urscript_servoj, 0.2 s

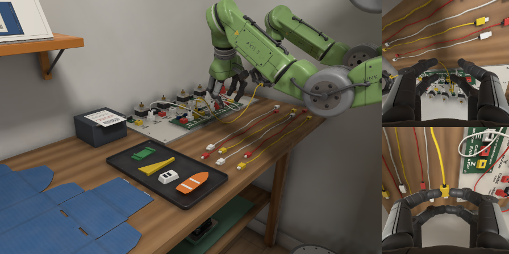R joints -2 -29 88 58 50 -140 53, 483 -201 103, 13 -6 -99, 99 2 13, 10, tips 18 -13 130, 18 14 130, -18 5 130, -18 -6 130. L joints 1 -38 89 70 82 -148 -40, 441 119 138, 13 -34 -93, 35 90 -28, 38, tips 18 31 147, 18 -23 147, -18 -21 147, -18 18 146. Torso joints 647. Base. Camera -28 831 416, 60 -69 -41, -75 -66 1
servoj([-0.0322, -0.5063, 1.5295, 1.0087, 0.8760, -2.4487, 0.9300]) # right
rq_move(234) # right
set_thumb([0.018, -0.013, 0.130]) # right
set_index([0.018, 0.014, 0.130]) # right
set_middle([-0.018, 0.005, 0.130]) # right
set_ring([-0.018, -0.006, 0.130]) # right
servoj([0.0193, -0.6670, 1.5601, 1.2288, 1.4230, -2.5798, -0.7042]) # left
rq_move(178) # left
set_thumb([0.018, 0.031, 0.147]) # left
set_index([0.018, -0.023, 0.147]) # left
set_middle([-0.018, -0.021, 0.147]) # left
set_ring([-0.018, 0.018, 0.146]) # left
set_torso([0.647])
set_base([0.000, 0.000, 0.0000])

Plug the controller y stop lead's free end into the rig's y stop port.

servoj([0.0006, -0.5728, 1.5257, 1.1255, 1.0383, -2.3424, 0.9032]) # right
rq_move(255) # right
set_thumb([0.018, -0.006, 0.126]) # right
set_index([0.018, 0.002, 0.124]) # right
set_middle([-0.018, -0.005, 0.124]) # right
set_ring([-0.018, 0.003, 0.124]) # right
servoj([0.0157, -0.5998, 1.5871, 1.1491, 1.5016, -2.5478, -0.6775]) # left
rq_move(179) # left
set_middle([-0.018, -0.021, 0.146]) # left
set_ring([-0.018, 0.017, 0.146]) # left
set_torso([0.645])
set_base([0.000, 0.000, 0.0003])
